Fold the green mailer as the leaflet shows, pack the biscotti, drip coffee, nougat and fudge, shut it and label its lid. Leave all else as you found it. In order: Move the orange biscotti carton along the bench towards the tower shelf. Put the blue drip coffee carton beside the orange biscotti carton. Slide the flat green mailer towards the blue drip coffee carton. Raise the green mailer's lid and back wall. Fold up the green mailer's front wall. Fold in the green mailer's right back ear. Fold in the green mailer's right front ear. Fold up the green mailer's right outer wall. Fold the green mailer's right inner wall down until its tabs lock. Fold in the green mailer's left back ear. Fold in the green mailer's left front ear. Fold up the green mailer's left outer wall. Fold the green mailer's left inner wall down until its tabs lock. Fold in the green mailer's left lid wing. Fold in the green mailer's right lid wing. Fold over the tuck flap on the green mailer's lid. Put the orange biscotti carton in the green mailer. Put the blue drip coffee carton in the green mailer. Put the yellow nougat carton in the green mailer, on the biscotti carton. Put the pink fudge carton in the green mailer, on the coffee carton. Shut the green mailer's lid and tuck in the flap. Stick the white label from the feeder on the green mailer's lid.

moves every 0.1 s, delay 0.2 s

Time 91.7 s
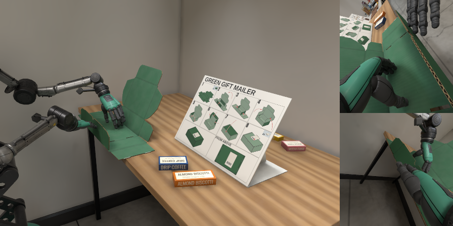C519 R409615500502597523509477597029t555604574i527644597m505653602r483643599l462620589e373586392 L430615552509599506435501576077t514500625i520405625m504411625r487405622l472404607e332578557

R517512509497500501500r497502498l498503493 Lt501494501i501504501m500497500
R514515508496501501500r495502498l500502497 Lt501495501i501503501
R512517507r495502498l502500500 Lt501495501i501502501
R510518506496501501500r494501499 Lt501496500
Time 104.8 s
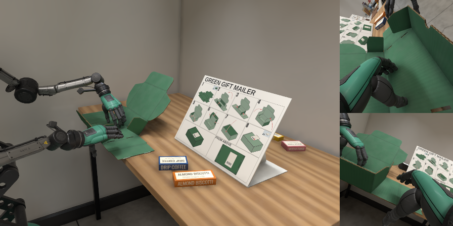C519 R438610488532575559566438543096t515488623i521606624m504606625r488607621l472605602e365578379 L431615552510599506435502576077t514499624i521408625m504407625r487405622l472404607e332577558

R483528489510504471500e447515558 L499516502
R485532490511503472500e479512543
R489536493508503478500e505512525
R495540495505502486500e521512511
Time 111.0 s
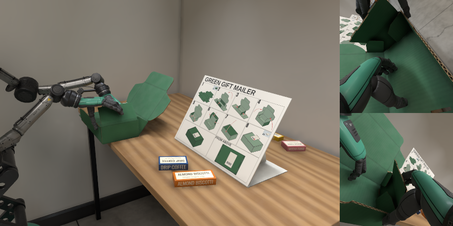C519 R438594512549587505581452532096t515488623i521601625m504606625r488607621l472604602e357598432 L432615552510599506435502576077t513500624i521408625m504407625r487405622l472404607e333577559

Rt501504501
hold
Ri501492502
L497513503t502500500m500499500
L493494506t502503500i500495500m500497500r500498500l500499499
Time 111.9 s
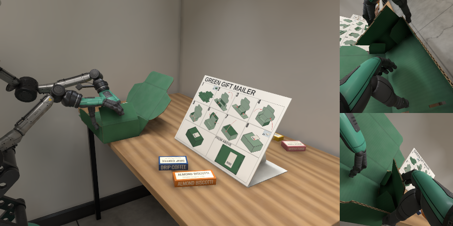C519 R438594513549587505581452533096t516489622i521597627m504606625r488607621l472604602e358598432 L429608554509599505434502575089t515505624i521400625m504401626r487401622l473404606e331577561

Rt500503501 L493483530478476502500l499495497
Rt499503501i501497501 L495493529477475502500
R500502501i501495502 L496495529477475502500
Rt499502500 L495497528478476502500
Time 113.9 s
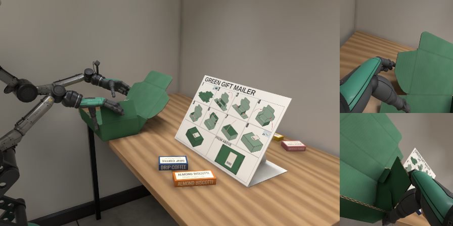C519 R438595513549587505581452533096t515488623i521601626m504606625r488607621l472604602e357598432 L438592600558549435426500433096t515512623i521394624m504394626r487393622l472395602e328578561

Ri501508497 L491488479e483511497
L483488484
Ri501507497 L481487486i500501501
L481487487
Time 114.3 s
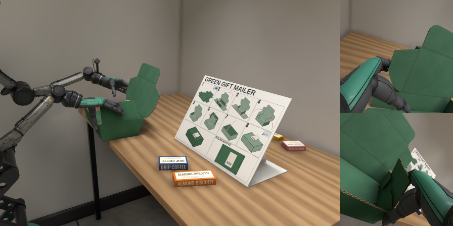C519 R438595513549587505581452533096t515487623i521603625m504606625r488607621l472604602e357598432 L440588591559550436426500432096t515512623i521393624m504394626r487393622l472395602e325581559

L481487487i500502501
Ri501505498 L482490487
L482494488
Ri501505498 L483497489
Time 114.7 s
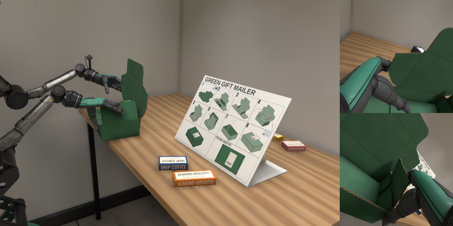C519 R438595513549587505581452533096t515487623i521605624m504606625r488607621l472604602e357598432 L432582585559550436426500432096t515512623i521395624m504394626r487393622l472395602e318585557

L484499489i501501500
L484501489
Ri501502499 L484502489
L484501489
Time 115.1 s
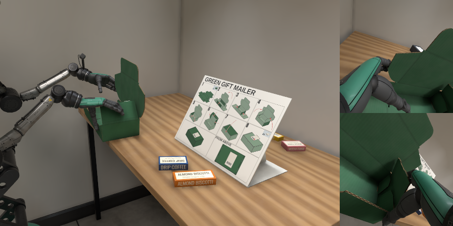C519 R438595513549587505581452533096t515488623i521608623m504606625r488607621l472604602e357598432 L425581581559550436426500432096t515512623i521394624m504394626r487393622l472395602e312588555

L485501489
Ri502502499 L490501492
hold
Li500502501
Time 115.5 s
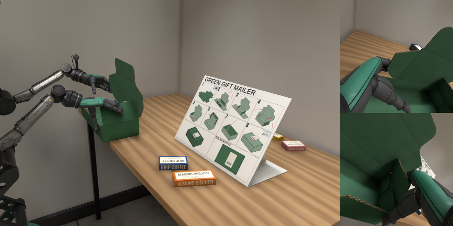C519 R438595513549587505581452533096t515487623i520606624m504606625r488607621l472604602e357598432 L418581577559550436427500432096t515512623i521394624m504394626r487393622l472395602e305591552

Li500504501
Ri501503499 Li500505501
Li500502501
R500500500
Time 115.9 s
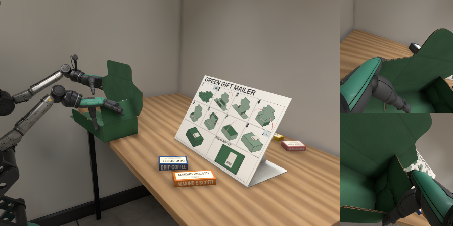C519 R438595513549587505581452533096t515487623i522605624m504606625r488607621l472604602e357598432 L418582576559550436426500433096t515512623i521397625m504394626r487393622l472395602e304591551

R499501505499498501500e507500501 Li500499500
R498502511498496503500i499500500e513499502
R498502514498494504500i499499500e516499503
R498502515498494504500e517498503 Li500497499
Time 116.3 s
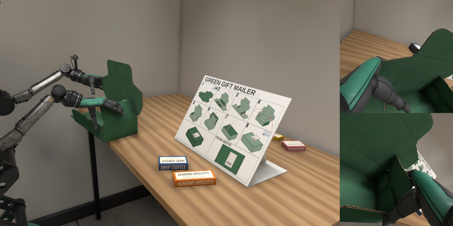C519 R438595514548588505581453535096t515487623i522608623m504606625r488607621l472604602e358598432 L418582576558550436426500433096t515512623i521398626m504394626r487393622l472395602e304591551

R497504515496494505500i500499500e520498505 Li500495498
R497504516495495506500t501501500i502498501e525496507 Li500494498
R497506515491497507500e528494513 Li500494498
R497507513488500509500i504497501e528492520 Li500494498
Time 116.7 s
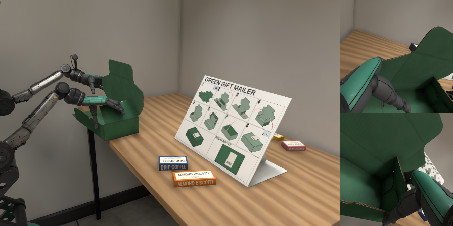C519 R437596519542590505581460543096t515488623i518608623m504606625r488607621l472604602e365597434 L418581577559550436426500432096t515512623i521399626m504394626r487393622l472395602e304591552

R497509510486501511500e527490523 Li500495498
R498509508486501512500i505497501e527488522
R498509505485501512500i505497501e526486520
R499511503485501512500t500499500i503496501m502498501e524486518 Li500499499
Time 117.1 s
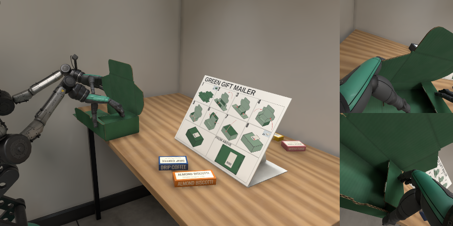C519 R435599524531594491585476547096t515488623i520607623m503607624r488607621l472604602e376594441 L418581577559550436426500432096t515512623i521393624m504394626r487393622l472395602e304591552

R500510502490500509500i500499501m503497502e516490512
R500509499495500506500i498502500m504495503 Li501498499
Rm505494503
Rm504493503
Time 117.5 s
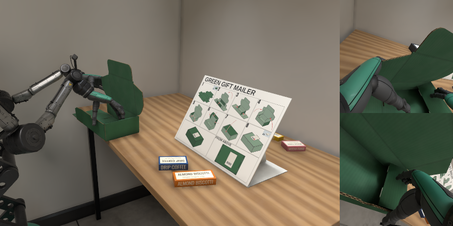C519 R434600525522595476587492549096t515487623i523605624m501611623r488607621l472604602e385589448 L417581577559550436426500433096t515512623i521396625m504394626r487393622l472395602e304591551

R501505498m503493502 Li500495498
Rm502493502
Rt500501500 Li500495498
R501504498m500494501 Li500495498
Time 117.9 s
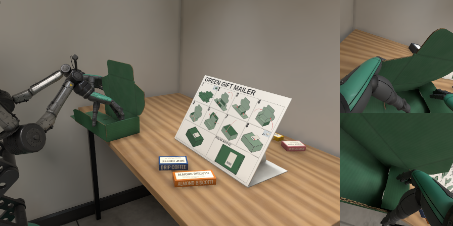C519 R434601525521595476587493549096t515487623i522606624m506608625r488607621l472604602e385589448 L418582576558550436426500433096t515512623i521395625m504394626r487393622l472395602e304591551

Rt500501501m499495501
Li500499500
Rm498496500 Li500501500
R501503498499500502500i499495501r500497501l500499501
R503501494497495504500i499491502m498495500r500494500l500497502
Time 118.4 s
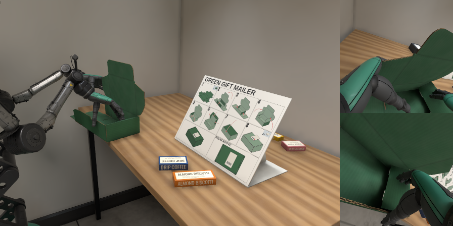C519 R434601525521595476587494550096t515486622i522606624m506605626r488607621l472604602e385589448 L418582576558550436426500433096t515512623i521393624m504394626r487393622l472395602e304591551

R505497488494489506500i500492501m499495500e513497489
R506494484493485507500i500495500m499495500r500495500l500496502e525492482
R506492484492483507500i500497499m500495500r500494500l500496502e532487479
R508492486492479510500i500496500m500494500r500494500e529486483
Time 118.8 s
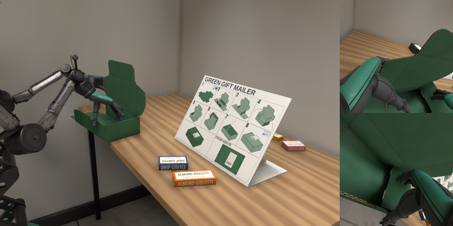C519 R434601524520595474584497554096t515487623i521599626m504603625r488603621l472602604e387588446 L418582576558550436426500433096t515512623i521394624m504394626r487393622l472395602e304591551

R510493490492475515500i500495500m500494500r500494500e523486491
R512494493492472517500i500494500m500494500r500494500l500499501
R513495494493471517500i500495500m500494501r500494500
R512498495495471514500i500495500m500494501r500494500l500497501
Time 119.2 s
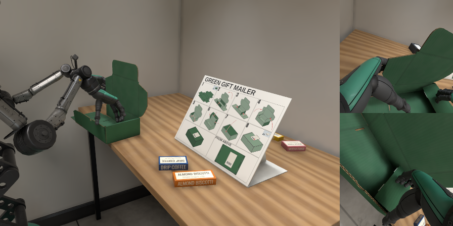C519 R438597518516593468562515577092t515488623i521592625m504597625r488595621l472598606e399583440 L418582576558550436426500433096t515512623i521394624m504394626r487393622l472395602e304591551

R511501496498471512500i500495500m500494501r500494500l500495502
R511503498502470510500i500495500m500495500r500494500l500495502
R511505498506470509500i500495500m501495500r500495500l500494501
R511507500509471509500i500495500m501495500r500495500l500495500
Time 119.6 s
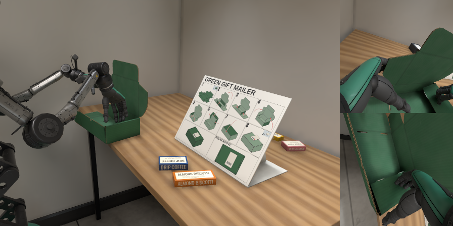C519 R442596516512593466522530593085t515488623i521586625m503590625r488588621l473592608e405578440 L418582576558550436426500433096t515512623i521394624m504394626r487393622l472395602e304591551

R511508501512472510500i500495500m500495500r500495500l500497500
R511508503512472510500i500495500m500496501r500495500l499501499
R510508504511473510500i500495500m500496501r500495500l499503498
R508507505509474509500i500495500m500496501r500495500l499504498 L500500506
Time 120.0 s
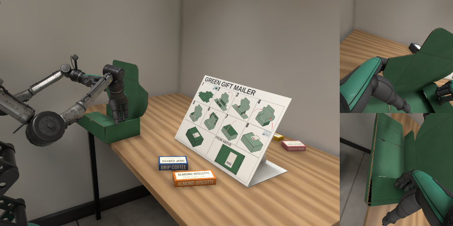C519 R446598517512598482479520596077t515488623i521579625m504581624r488581621l473583611e408576438 L418582576558550436426500433096t515512623i521394624m504394626r487393622l472395602e304591551

R507506506508476508500i500495500m500496500r500495500l499507498 L499500513
R503505506505483505500i500495500m500496500r500495500l499508498 L497500518501499501500
R499505506i500495500m500496500r500495500 L495501519502497503500
R497505504i500495500m500496501r500496500 L491502517505493505500
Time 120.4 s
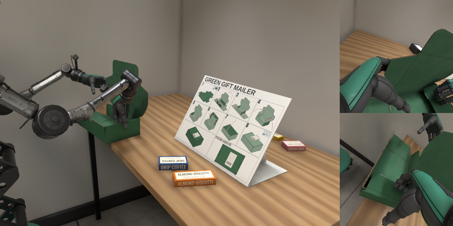C519 R449600520503600499444503583071t515488623i521573625m504576625r488575621l473583611e411571442 L418581579558550436426500433096t515512623i521394624m504394626r487393622l472395602e305590553

R498506502i500501500m500496500r500496500 L488503515507490508500
R499507501m500495500r500496500 L486504513508488510500
R500508500t500509503i500498500m500499500r500495500 L487504512508488510500
R500508500t500512503i500495499 L487504512509488510500
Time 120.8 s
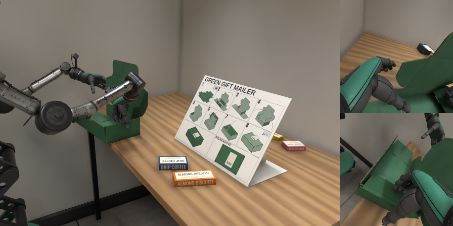C519 R449602522501600501439500579066t515488623i521568625m504571625r488570621l472590609e412570445 L414583586560558444432500427096t515512623i521394624m504394626r487393622l472395602e302589555

R500508500i500495499 L487504512509488510500
R499508501 L491503508506492507500
R500508500
R500509499t500501500i500499500m500499499
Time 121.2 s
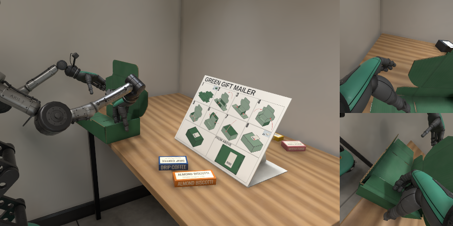C519 R449604522501600501439500579054t515498626i521566625m504569625r488565621l472590609e411570445 L409585592558572462446500416096t515512623i521394624m504394626r487393622l472395602e299589556

R501509499 L500500500500500500500
R501509499m500499500 L500500500
R502509499
R501507499i500499500
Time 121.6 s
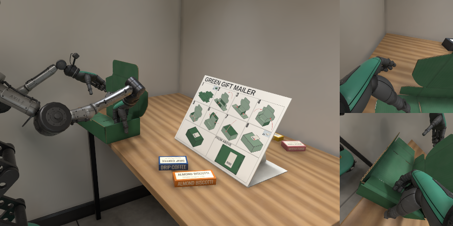C519 R449606522501600501439500579052t515500626i521565624m504569625r488565621l472590609e411571445 L408585593558574465448500415096t515512623i521394624m504394626r487393622l472395602e299589556

Rt500501500
hold
R500501500500500501500
R502500498505500504500i500498500m500499500
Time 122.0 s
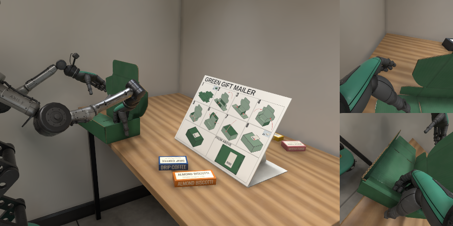C519 R449609522501600500439501579051t515501626i521565624m504569625r488565621l472590609e410571445 L408586593558574465448500414096t515512623i521394624m504394626r487393622l472395602e299589556

R503498497511500508500
R504498495515500511500
R503498496516500512500t500501500
R503498495516500512500
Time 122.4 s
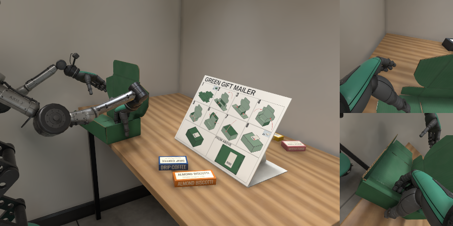C519 R449609522494599510439489579049t515502626i521564625m504568625r488565621l472590609e410572444 L408586593558574465448500415096t515512623i521394624m504394626r487393622l472395602e299589556

R503497495516500512500
R504496495516500512500i500498500
R504496496516500512500
R502498497511500508500m500499500
